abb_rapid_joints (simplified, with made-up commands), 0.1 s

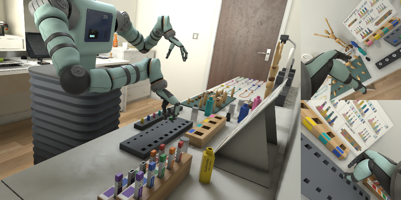R joints 45 30 -52 103 48 -109 110, 494 -91 85, 0 1 -100, 98 -20 0, 9, tips 12 24 104, 13 55 106, 6 37 62. L joints 6 63 16 143 97 -116 79, 359 331 266, 0 0 -100, -100 0 0, 81, tips 13 10 103, 18 -89 104, 3 -90 105. Torso joints 271. Base. Camera 722 -863 396, -36 89 -29, 91 40 10
T_ROB_R: MoveAbsJ [44.6,29.5,-52.1,103.3,48.5,-109.3,109.5], v10, fine, tool0;
T_ROB_R: g_MoveTo 9.4;
T_ROB_R: Set_thumb [12.4,23.8,104.3];
T_ROB_R: Set_index [12.8,55.0,105.8];
T_ROB_R: Set_middle [5.7,36.7,61.8];
T_ROB_L: MoveAbsJ [6.2,62.5,16.4,142.8,96.6,-116.4,79.3], v10, fine, tool0;
T_ROB_L: g_MoveTo 80.6;
T_ROB_L: Set_thumb [12.8,10.4,103.3];
T_ROB_L: Set_index [17.8,-89.1,104.2];
T_ROB_L: Set_middle [3.4,-89.6,105.2];
Set_torso [271.3];
Set_base [0.0,0.0,0.0];

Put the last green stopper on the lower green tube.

T_ROB_R: MoveAbsJ [46.2,21.9,-55.2,99.6,46.7,-113.1,114.0], v400, fine, tool0;
T_ROB_R: g_MoveTo 9.8;
T_ROB_R: Set_thumb [12.4,23.6,104.3];
T_ROB_R: Set_index [12.3,55.4,105.8];
T_ROB_R: Set_middle [5.6,37.0,61.2];
T_ROB_L: MoveAbsJ [6.2,62.5,16.5,142.8,96.7,-116.3,79.2], v10, fine, tool0;
T_ROB_L: Set_thumb [12.7,10.3,103.3];
T_ROB_L: Set_middle [3.4,-89.5,105.2];
Set_base [-0.1,0.0,0.0];
